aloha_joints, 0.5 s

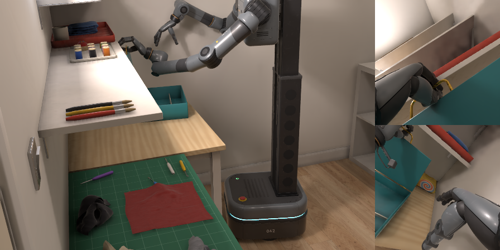R joints 12 53 6 114 -131 85 -161, 532 -290 1094, 0 0 -100, 100 0 0, 96, tips 17 -13 122, 29 106 124, 6 107 125, -18 107 121. L joints 47 12 -49 51 -91 -59 128, 764 2 1148, 99 9 -14, -14 -2 -99, 0, tips 17 -41 122, 24 -54 124, 6 -54 124, -13 -51 121. Torso joints 758. Base. Camera 422 2197 1581, 1 -93 -38, -100 2 -6
[0.818, 0.206, -0.852, 0.894, -1.583, -1.026, 2.228, 0.00, 0.017, -0.041, 0.122, 0.024, -0.054, 0.124, 0.006, -0.054, 0.124, -0.013, -0.051, 0.121, 0.217, 0.930, 0.106, 1.989, -2.294, 1.485, -2.811, 1.00, 0.017, -0.013, 0.122, 0.029, 0.106, 0.124, 0.006, 0.107, 0.125, -0.018, 0.107, 0.121, 0.758, 0.000, 0.000, 0.000]

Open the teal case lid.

[0.835, 0.198, -0.855, 0.856, -1.588, -1.027, 2.252, 0.00, 0.017, -0.040, 0.122, 0.024, -0.053, 0.124, 0.006, -0.054, 0.124, -0.012, -0.051, 0.121, 0.218, 0.930, 0.105, 1.987, -2.294, 1.484, -2.812, 1.00, 0.017, -0.013, 0.122, 0.029, 0.106, 0.124, 0.006, 0.107, 0.125, -0.018, 0.107, 0.121, 0.758, 0.000, 0.000, 0.000]
